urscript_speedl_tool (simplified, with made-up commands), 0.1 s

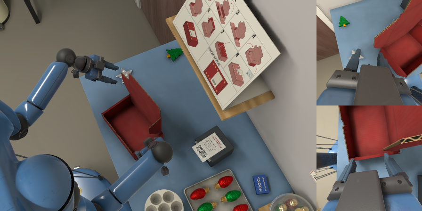R -92 1402 473, -29 88 37, 79 0 61, 85. L -231 1332 771, 73 69 4, -8 15 -99, 52. Base. Camera 1479, -3 90 43, 100 3 0

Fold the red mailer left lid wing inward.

right: speedl(in_tool([0.000, 0.000, 0.000, 0.00, 0.00, 0.00]), a=5)
right: rq_move(26)
left: speedl(in_tool([0.041, -0.112, 0.030, 0.09, 0.78, 0.76]), a=5)
left: rq_move(114)
set_base([0.000, 0.000, 0.00])
